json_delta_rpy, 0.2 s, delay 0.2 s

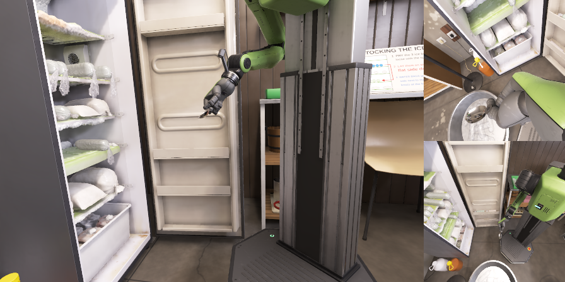R 240 -163 845, 59 60 -54, 29 -78 -56, 0, tips 31 59 109, 18 45 120, 4 34 79, -11 38 60. Base. Camera 656 437 882, -56 -81 -19, -82 57 -5

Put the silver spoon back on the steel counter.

{"base": {"forward": -1.0, "left": 0.0, "turn_left": -2.4}}
